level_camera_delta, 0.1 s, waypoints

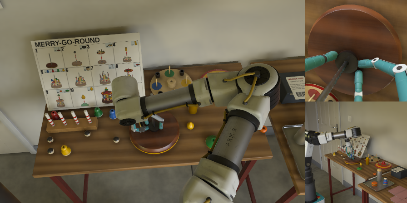R -55 931 553, 19 97 17, -95 13 28, 34, tips 0 -46 203, 10 4 199, -8 10 200. Base. Camera 979, -4 81 58, 100 4 0

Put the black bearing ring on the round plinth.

R500501501500500501524t500478499i510506501m495498500 B500500500
